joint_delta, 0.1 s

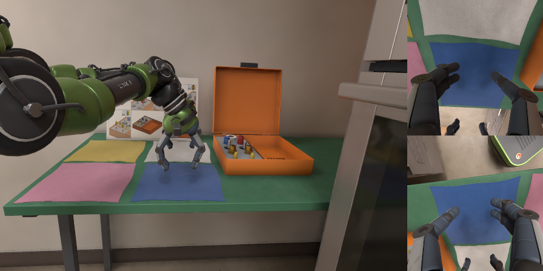R joints -31 21 79 -37 -84 -113, 579 1 93, 0 0 -100, -79 61 0, 56, tips 0 -37 146, 12 36 147, -12 36 147. L joints -4 27 70 23 -64 143, 686 139 92, 0 0 -100, 79 -61 0, 56, tips 0 37 145, 12 -36 147, -12 -36 147. Torso joints 708. Base. Camera 225 -473 343, 65 71 -27, 74 -67 5

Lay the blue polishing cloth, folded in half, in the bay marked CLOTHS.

R500500499500502501501t500500500i500500500m500501500 L500501498500501499501t500500500i500500500m500500500 T474 B500500500
